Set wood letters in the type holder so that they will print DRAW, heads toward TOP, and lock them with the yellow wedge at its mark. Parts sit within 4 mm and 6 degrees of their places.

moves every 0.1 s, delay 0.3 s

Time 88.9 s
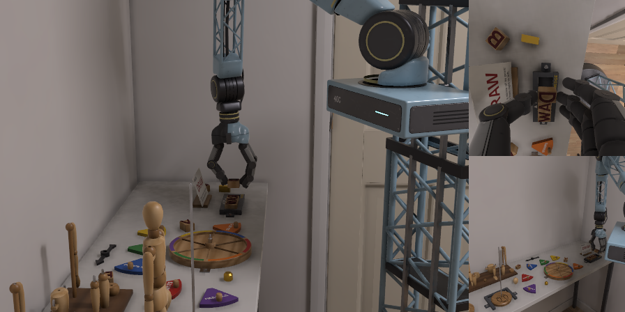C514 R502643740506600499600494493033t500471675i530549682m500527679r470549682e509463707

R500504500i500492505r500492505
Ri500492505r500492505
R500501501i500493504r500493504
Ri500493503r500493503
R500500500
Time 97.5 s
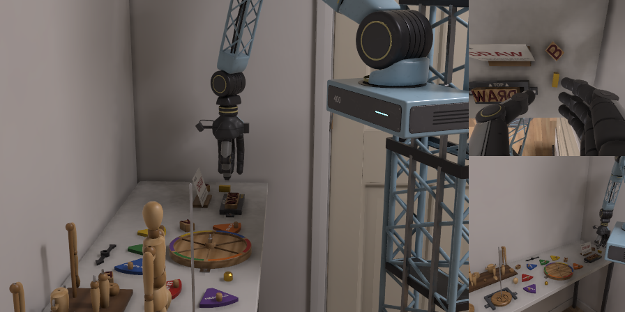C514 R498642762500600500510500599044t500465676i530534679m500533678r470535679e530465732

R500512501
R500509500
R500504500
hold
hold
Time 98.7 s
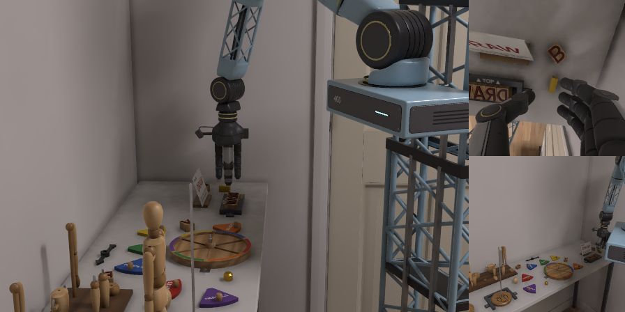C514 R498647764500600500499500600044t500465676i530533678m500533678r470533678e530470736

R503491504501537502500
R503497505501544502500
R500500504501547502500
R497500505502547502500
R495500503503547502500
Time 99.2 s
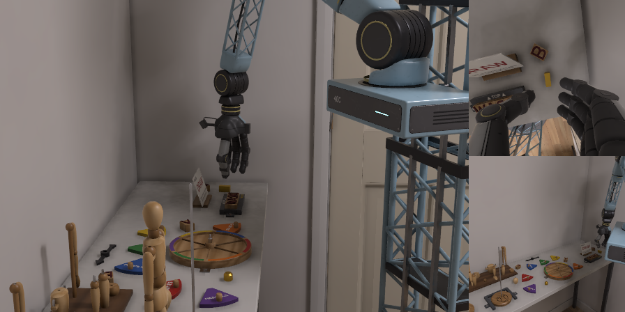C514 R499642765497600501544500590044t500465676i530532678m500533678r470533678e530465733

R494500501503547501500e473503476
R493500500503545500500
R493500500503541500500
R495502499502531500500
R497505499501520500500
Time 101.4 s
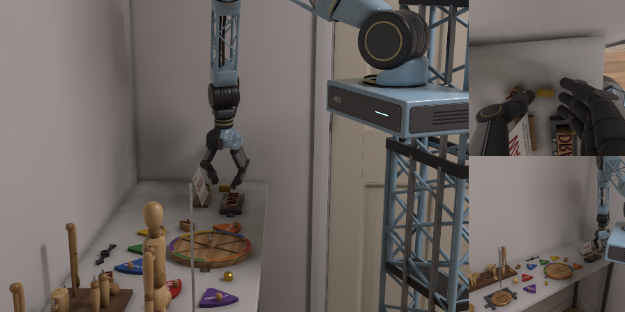C514 R496652767502599510598500480044t500465676i530532678m500533678r470533678e507476717

hold
R500500500
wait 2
Rt500505500m500497501
hold
Rt500505500
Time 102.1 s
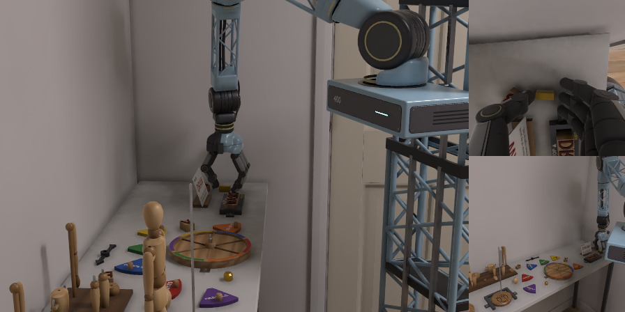C514 R496654767502599510598500480044t500465676i530532678m500533678r470533678e507477718

Rt500503500m500496500
Rm500495499
hold
Rt500501500m500495499
Rt500502500
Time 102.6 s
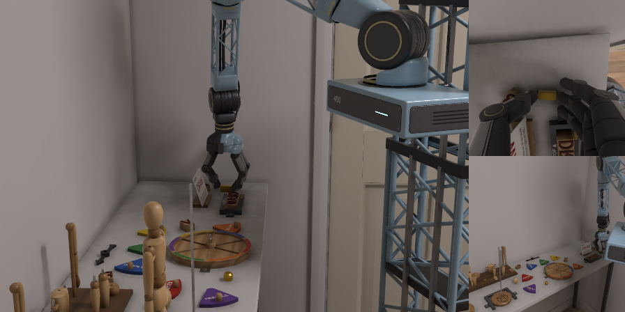C514 R496654767502599510598500480035t500470676i530532678m500529679r470533678e507477718

Rt500503500
Rt500504500
Rt500504500
R500500500t500505499
R500499500
R500496500
R501489498
R505477494500499499500
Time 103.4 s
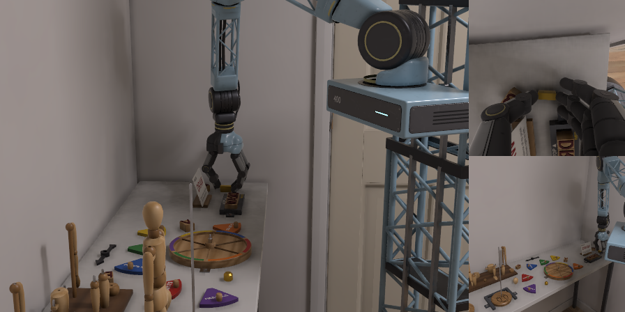C514 R496654767502599510598500480032t500471676i530532678m500527679r470533678e507477718

R509469487500498498500
R511472477500496498500
R511481467499495497500
R508491462499494497500
R504497462500494497500
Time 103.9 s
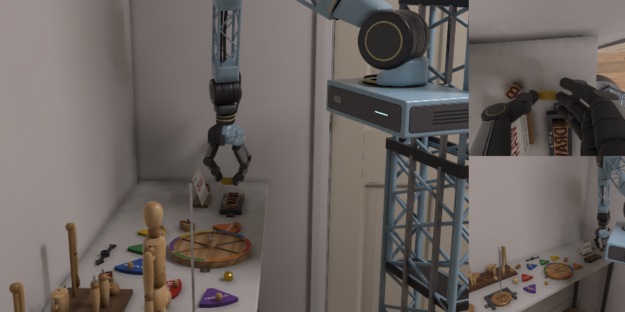C514 R497647765502599510598500481032t500472676i530532678m500528679r470533678e508470713

R503500471500495497500
R503501481
R502503490499499499500
R501504497
hold
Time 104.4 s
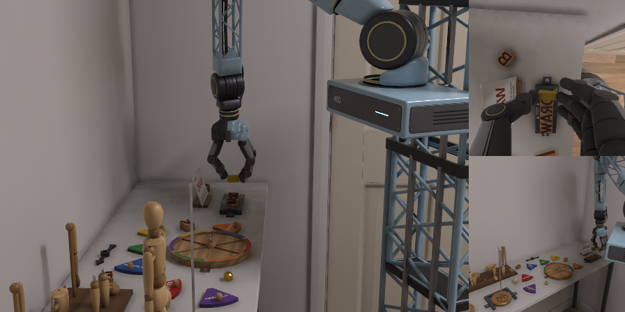C514 R502640747506599511600495492032t500472676i530532678m500528679r470533678e507462701

R500501500
hold
R500500500
hold
hold
R500501500t500502500i500574492r500574492
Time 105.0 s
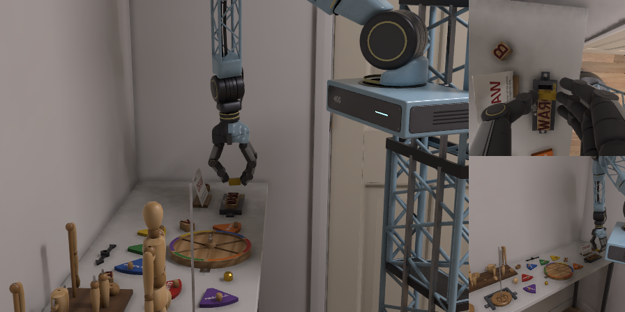C514 R502641744507599510600494493032t500472676i530532678m500528679r470533678e506463701

R500503500i500591480m500495499r500590480
R500507500t500503499m500495498r500579477
R500509500m500494498
R500508500t500504499i500512491m500494498r500513491
R500505500t500504499m500493498
Ri500501499m500494498r500501499
Rt500507498i500497503m500490497r500495504
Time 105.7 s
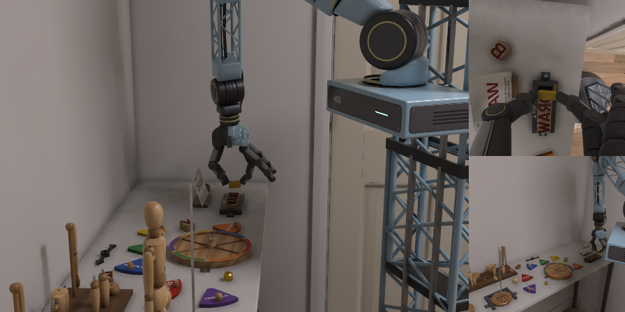C514 R502643744507599510600494493032t500472676i530618663m500527679r470617663e505465702

Rt500508498i500493506m500489497r500493506
Ri500491507r500492506
Ri500491507m500489497r500492506
Ri500492506r500492506
Ri500492505r500492505
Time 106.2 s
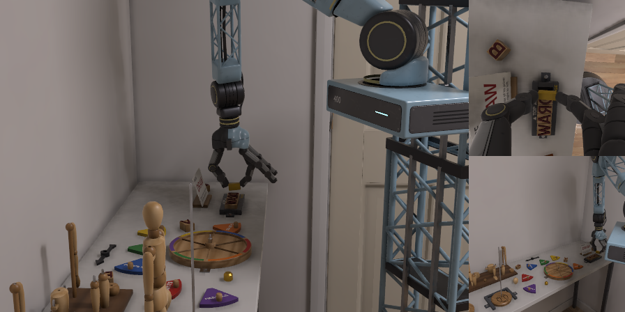C514 R502645744507599510600494493031t500472676i530621660m500526678r470620660e505466703

Ri500493505r500492505
R500501500m500490497r500492505
R499503499500498500500i500495503r500492505
R499505499500497500500i500500499r500492505
R499508500500497500500i500502499r500491504
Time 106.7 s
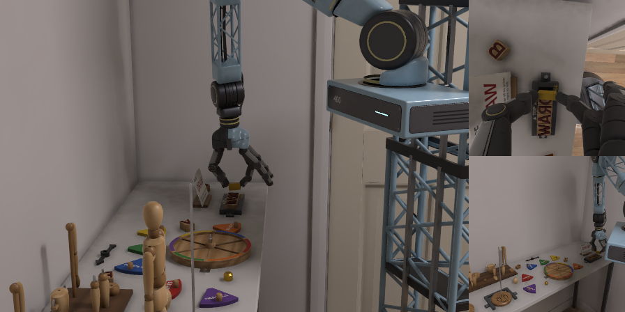C514 R502645744507599510600494493031t500472676i530608670m500526678r470608669e505466703

R500509500i500499500
R500509500i500495503r500496502
R500507499i500497502
Ri500497502
R499501500
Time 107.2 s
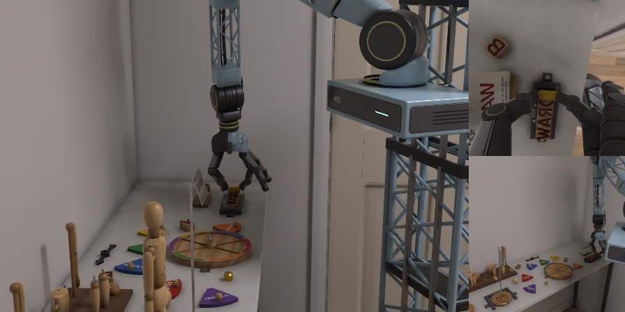C514 R502649744506599510600494496031t500472676i530607671m500526678r470596675e504468705

R499501500500500502500i500500499
R500502500501500503500
R502501500501500504500i500500499
R502501500500500504500i500496502
R502501500i500493503
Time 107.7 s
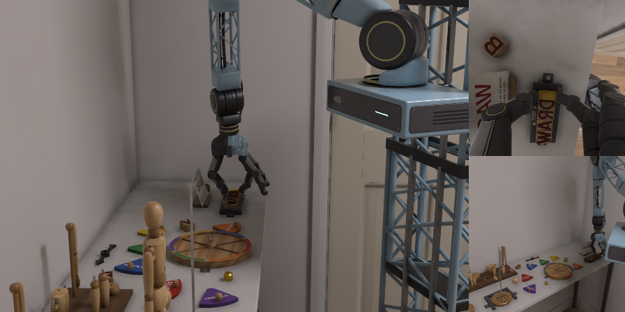C514 R502651744506599510600495496031t500472676i530601674m500527678r470595676e505470707

hold
hold
Rt500503499i500501500m500495499
R501502500t500499500i500503499m500499500
Rm500501500
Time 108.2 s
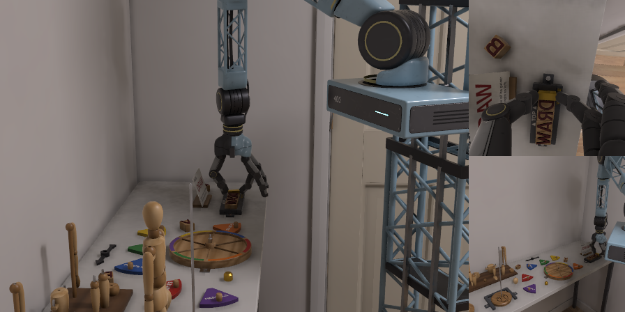C514 R502651744501599511600500496031t500472676i530597675m500527678r470595676e510468714

hold
R500501500t500499500m500501500
Rm500502500
Rt500496500m500505500
Rt500495500
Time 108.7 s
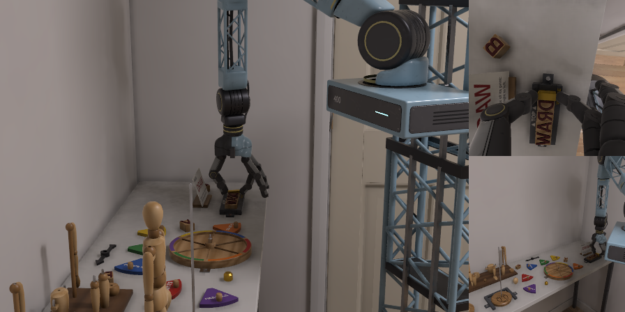C514 R502651744501599510600500496034t500470676i530598675m500528678r470595676e510469715

R500498500499501500500m500502500
R500495500497501501500t500498500i500512493r500513493
R501491501495502501500i500516490r500519489
R501488502493502501500t500501499i500519488r500519489
R500490501494502500500i500516489r500516489
